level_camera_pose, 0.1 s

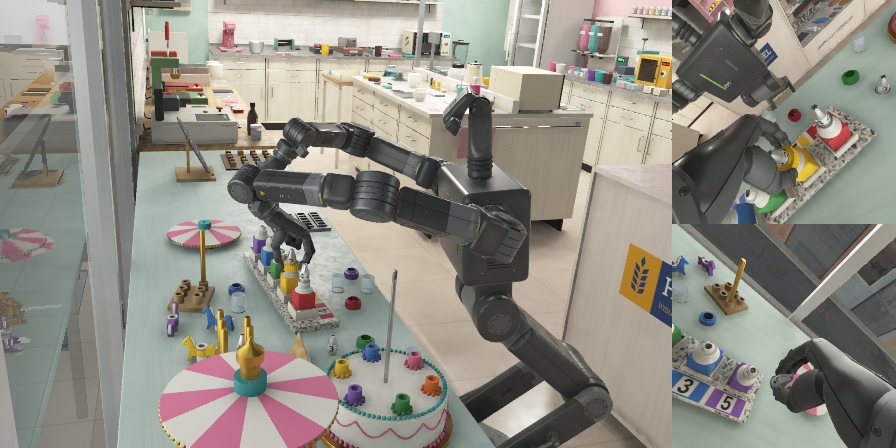R -176 567 1662, 0 100 -1, -95 0 -32, 13, tips 15 33 124, 23 61 125, 5 61 125, -10 43 56, -22 42 51. L -77 615 1382, 0 100 0, -99 0 -17, 31, tips 15 -24 124, 24 -69 125, 6 -70 125, -10 -43 56, -22 -42 51. Base. Camera 724, 2 35 94, 100 -5 0
R456642666500600499405500468013t500500500i500500500m500500500r500500500l500500500 L481654595500600500401500483031t500500500i500500500m500500500r500500500l500500500 B500500500

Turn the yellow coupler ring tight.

R456642666500600499405500469000t501517494i499492497m501491497 L480654596500600500400500497017t500497500i500501500m500501499l501500500
